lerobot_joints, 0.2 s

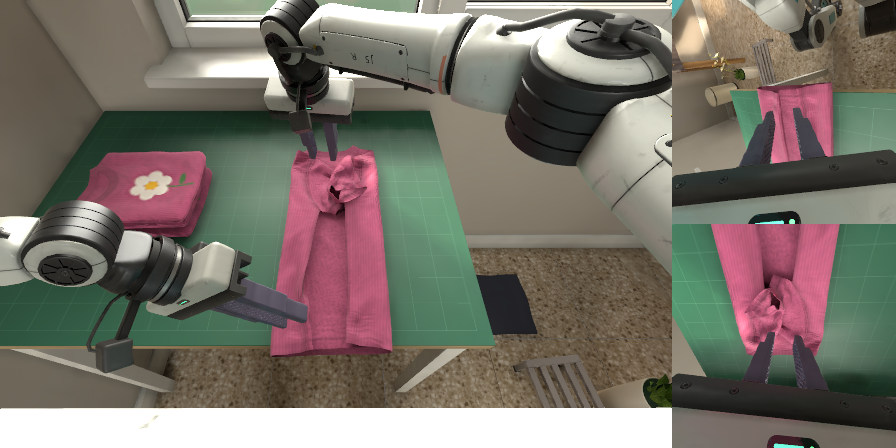R joints 90 -7 -100 48 -99 80 -113, 606 25 875, 25 -10 -96, 18 98 -5, 29. L joints 73 64 -97 137 82 -42 68, 290 67 855, 0 -64 -77, 0 77 -64, 30. Torso joints 336. Base. Head 0 55. Camera 142 0 1294, 57 0 -82, 0 -100 0
{"right_j1.pos": 90.2, "right_j2.pos": -7.1, "right_j3.pos": -99.5, "right_j4.pos": 48.2, "right_j5.pos": -98.7, "right_j6.pos": 79.6, "right_j7.pos": -112.6, "right_grip.pos": 23, "left_j1.pos": 72.5, "left_j2.pos": 64.2, "left_j3.pos": -97.2, "left_j4.pos": 136.8, "left_j5.pos": 81.7, "left_j6.pos": -42.2, "left_j7.pos": 67.9, "left_grip.pos": 23, "t1.pos": 336.3, "forward.pos": 0.0, "left.pos": 0.0, "turn_left.pos": 0.0, "pan.pos": -0.1, "tilt.pos": 55.1}

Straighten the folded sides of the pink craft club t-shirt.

{"right_j1.pos": 90.5, "right_j2.pos": -5.8, "right_j3.pos": -99.7, "right_j4.pos": 51.8, "right_j5.pos": -98.9, "right_j6.pos": 79.9, "right_j7.pos": -110.3, "right_grip.pos": 23, "left_j1.pos": 72.5, "left_j2.pos": 64.3, "left_j3.pos": -97.2, "left_j4.pos": 136.9, "left_j5.pos": 81.7, "left_j6.pos": -42.2, "left_j7.pos": 68.0, "left_grip.pos": 23, "t1.pos": 336.3, "forward.pos": 7.6, "left.pos": 0.0, "turn_left.pos": 0.0, "pan.pos": -0.1, "tilt.pos": 55.1}
